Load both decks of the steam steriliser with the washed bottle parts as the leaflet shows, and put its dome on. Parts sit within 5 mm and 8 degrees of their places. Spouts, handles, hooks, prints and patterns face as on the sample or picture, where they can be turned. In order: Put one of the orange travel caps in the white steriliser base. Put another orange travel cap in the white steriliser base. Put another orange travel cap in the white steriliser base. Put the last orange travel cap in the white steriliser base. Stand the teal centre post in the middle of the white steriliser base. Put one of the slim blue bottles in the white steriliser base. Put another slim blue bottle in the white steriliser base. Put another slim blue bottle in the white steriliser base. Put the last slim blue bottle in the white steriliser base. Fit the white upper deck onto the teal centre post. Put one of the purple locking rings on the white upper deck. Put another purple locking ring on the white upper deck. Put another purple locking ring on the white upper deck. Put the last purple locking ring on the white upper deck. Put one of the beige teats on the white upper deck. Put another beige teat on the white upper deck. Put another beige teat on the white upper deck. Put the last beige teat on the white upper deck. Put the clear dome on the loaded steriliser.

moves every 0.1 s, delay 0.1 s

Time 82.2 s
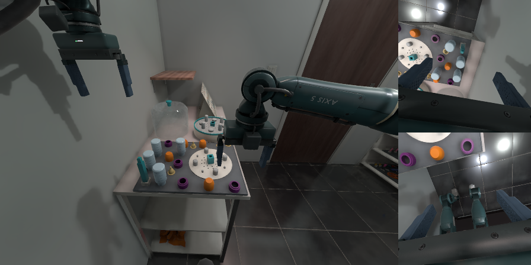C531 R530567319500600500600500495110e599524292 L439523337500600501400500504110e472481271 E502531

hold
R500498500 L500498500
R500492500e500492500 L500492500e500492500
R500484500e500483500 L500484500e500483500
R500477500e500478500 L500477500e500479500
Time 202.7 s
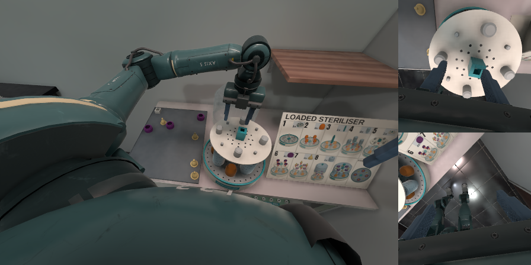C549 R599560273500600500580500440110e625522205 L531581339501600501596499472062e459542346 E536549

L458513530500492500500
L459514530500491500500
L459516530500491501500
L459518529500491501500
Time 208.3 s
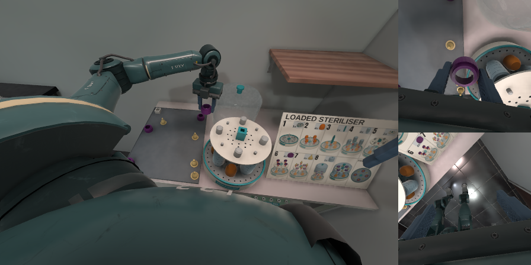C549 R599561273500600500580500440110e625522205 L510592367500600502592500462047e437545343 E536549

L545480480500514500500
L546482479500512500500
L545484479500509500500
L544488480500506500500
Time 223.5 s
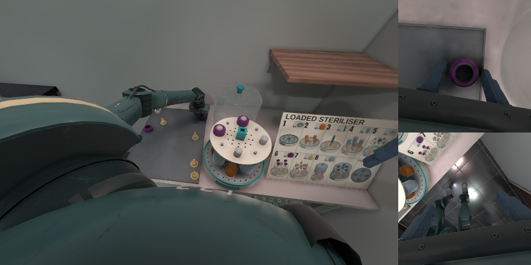C549 R599561273500600500580500440110e625522205 L503642411510594534596500472061e450565340 E536549

hold
L500500500500500500481
hold
hold
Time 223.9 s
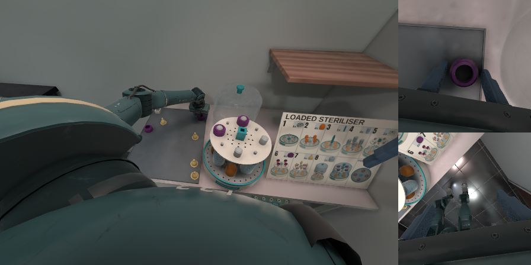C549 R599561273500600500580500440110e625522205 L503642411510594534596500472055e450565340 E536549

hold
hold
hold
L500495500
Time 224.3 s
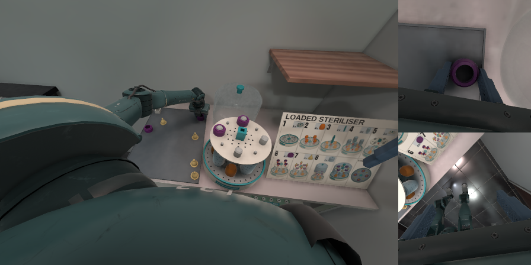C549 R599561273500600500580500440110e625522205 L503642411510594534596500472047e450565340 E536549

L500487500
L500474500e491486504
L500460500e487478505
L501451498
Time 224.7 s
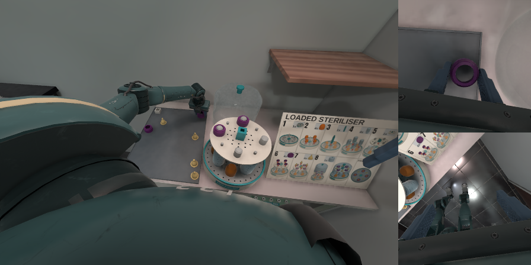C549 R599561273500600500580500440110e625522205 L503634411510594534596500471047e447562341 E536549

L502449493
L506455482500501500500
L510462469500503500500
L513467460500504500500
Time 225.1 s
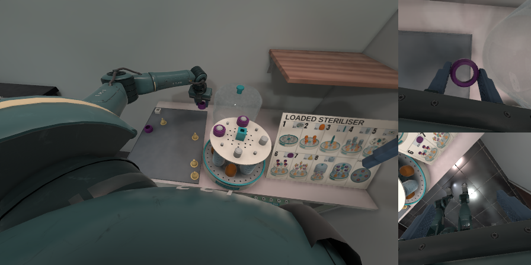C549 R599561273500600500580500440110e625522205 L505613405511593534596500470047e440553342 E536549

L514469456499505500500
L514472455499506500500
L515473454499506500500
L517473454499506500500
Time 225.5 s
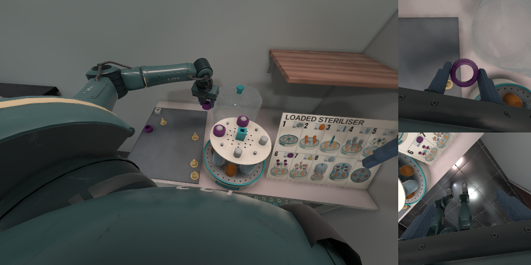C549 R599561273500600500580500440110e625522205 L511600386513593533593500463047e433548341 E536549

L520475455499506500500
L523477455500507500500
L526478455500507501500
L529480457499506500500e526494507
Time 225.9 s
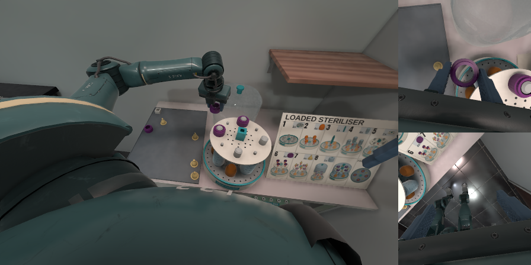C549 R599561273500600500580500440110e625522205 L519589366516593532589500454047e435546342 E536549

L532483458499506500500e532494507
L535487460500506500500e538495506
L538489461500506500500e544496504
L540491463500506500500e545496502
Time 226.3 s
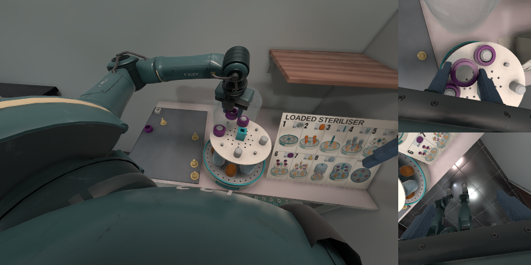C549 R599561273500600500580500440110e625522205 L534582348519593530585500447047e449543345 E536549

L542492464500505500500
L541496466500504500500
L540500467
L531507473
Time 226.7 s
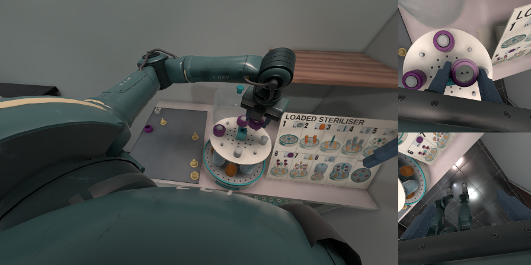C549 R599561273500600500580500440110e625522205 L552579332520594529581501441047e470542344 E536549

L518512484
L508512493
hold
hold
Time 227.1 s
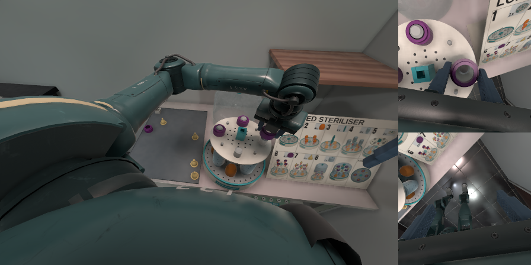C549 R599561273500600500580500440110e625522205 L559583326521593529581500441047e481544342 E536549

L500500500
hold
L500504501499500500500
L501509501498500500500
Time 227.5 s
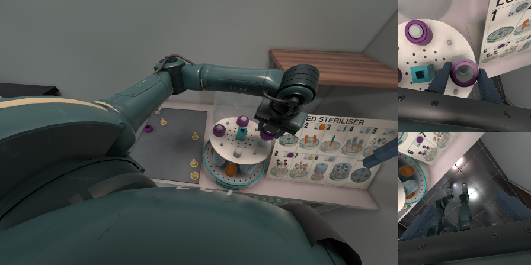C549 R599561273500600500580500440110e625522205 L560584326521593529581500441047e481544342 E536549

L501516501
L500523501
L500523501
L500517500
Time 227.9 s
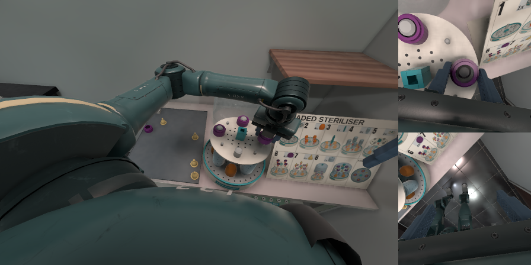C549 R599561273500600500580500440110e625522205 L560592327521594527581499441047e480547341 E536549

L500510500
hold
hold
hold
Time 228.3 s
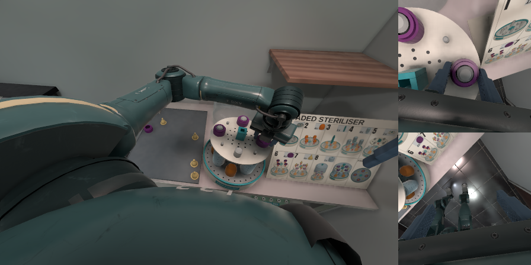C549 R599561273500600500580500440110e625522205 L560595327521594527581499441047e480550341 E536549

hold
hold
hold
L500500501
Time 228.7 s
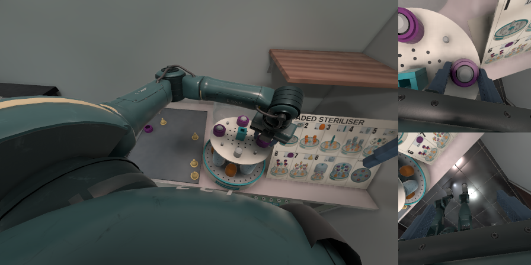C549 R599561273500600500580500440110e625522205 L560595327521594527581499441047e480550341 E536549

hold
hold
hold
L500500500500500501514
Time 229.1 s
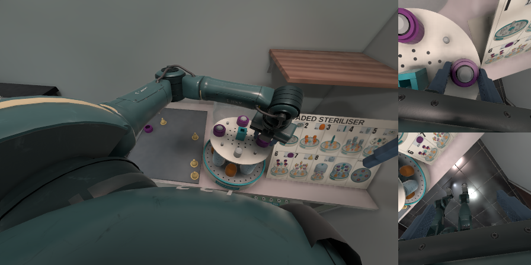C549 R599561273500600500580500440110e625522205 L560595327521594527581499441047e480550341 E536549

hold
hold
hold
hold
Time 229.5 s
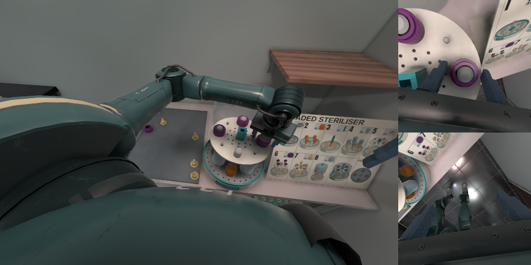C549 R599561273500600500580500440110e625522205 L560595327520594527581500441061e480550341 E536549

hold
L501496500
L500488500
L497477502
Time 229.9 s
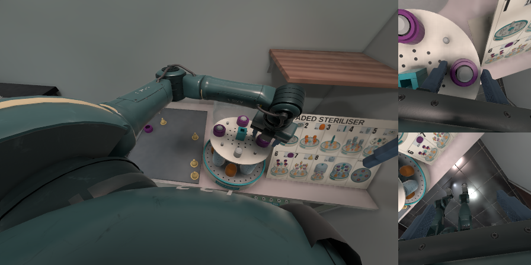C549 R599561273500600500580500440110e625522205 L560594327520594527581500441061e480549341 E536549

L492468506
L482468514499499500500
L469480523499497501500
L459492530498495501500
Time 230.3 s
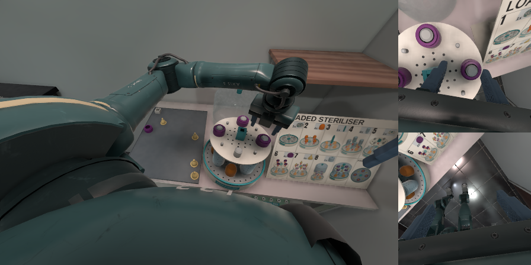C549 R599561273500600500580500440110e625522205 L554581331520594527581499442061e476544343 E536549

L456500532497493501500
L456506531497491502500
L456508531497490503500
L456509531497489503500e458500497
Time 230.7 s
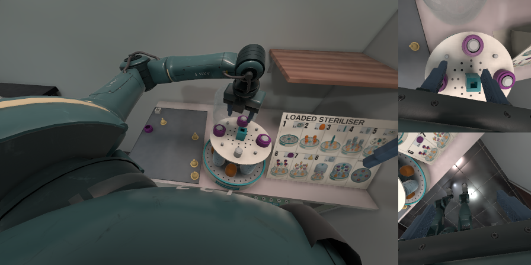C549 R599561273500600500580500440110e625522205 L535582345515596525587499452061e457544345 E536549

L455511530496489502500e458497495
L454512529496489502500
L454512527496489502500
L454513525496489502500
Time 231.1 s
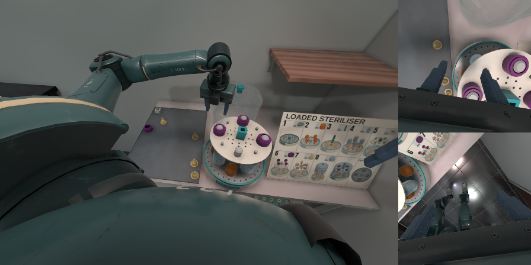C549 R599560273500600500580500440110e625522205 L515586358508597521594499467061e438543343 E536549

L454515523496489501500
L454516522497489501500
L453517521497490501500
L452519519496490501500
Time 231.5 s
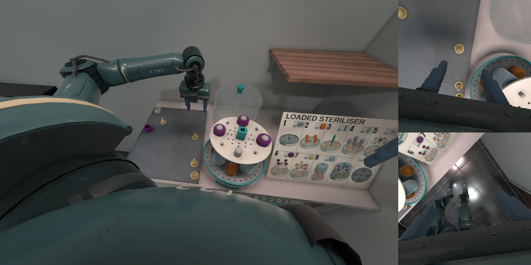C549 R599560273500600500580500440110e625522205 L494593368504599516599499483061e423543338 E536549

L453520516496489501500
L452521515496489501500
L452522514496489500500
L453523513496489500500
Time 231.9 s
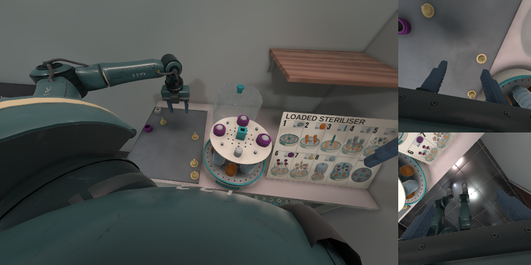C549 R599560273500600500580500440110e625522205 L473602375501599510600499499061e411543330 E536549

L452524511496489500500
L453523510496490500500
L452524510496490500500
L453524510497492500500
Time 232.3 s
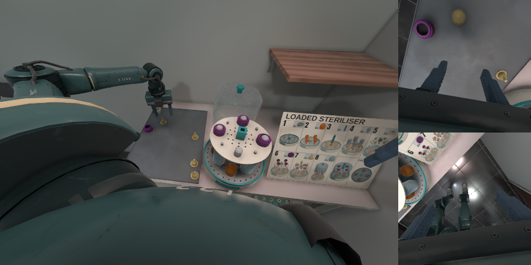C549 R599560273500600500580500440110e625522205 L452612380500600504599499515061e403542324 E536549

L454524510498494500500
L456526510
L459529509500498500500
L468528507
